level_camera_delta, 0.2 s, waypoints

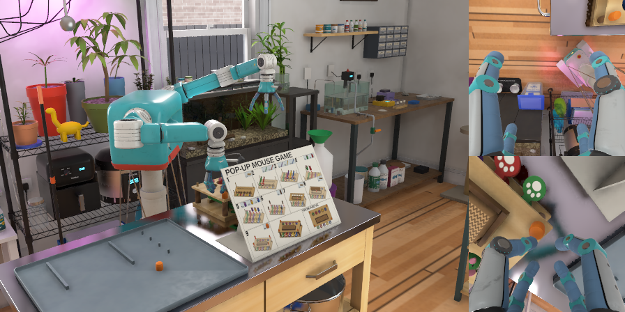R -71 580 1498, 1 100 0, -77 1 -64, 34, tips 0 -25 123, 23 0 123, 0 22 122, -23 0 123. L 142 399 2046, 0 100 0, -10 0 -99, 126, tips 0 73 123, 73 0 123, 0 -73 123, -73 0 123. Base. Camera 1625, -1 29 96, 100 2 0

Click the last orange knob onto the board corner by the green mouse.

R414504459500521500520t500491500i512500499m500511500r490500500 L499500500500500500500 B500500500
